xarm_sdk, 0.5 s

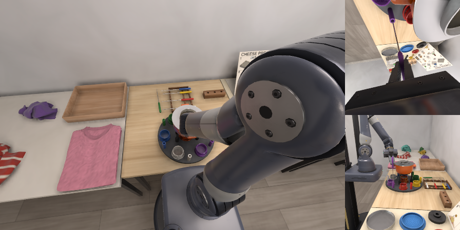R 304 -103 231, 27 -72 -64, 94 34 0, 12. Base. Head -7 54. Camera 12 145 764, 58 -7 -81, -12 -99 0
arm.set_servo_cartesian([303.7, -103.3, 230.6, 179.9, 50.3, 110.1])
arm.set_gripper_position(90)
base.move(0.0, 0.0, 0.0)
head.move(-6.9, 54.4)

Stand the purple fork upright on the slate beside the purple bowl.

arm.set_servo_cartesian([304.3, -103.2, 198.3, 179.9, 50.2, 110.1])
arm.set_gripper_position(3)
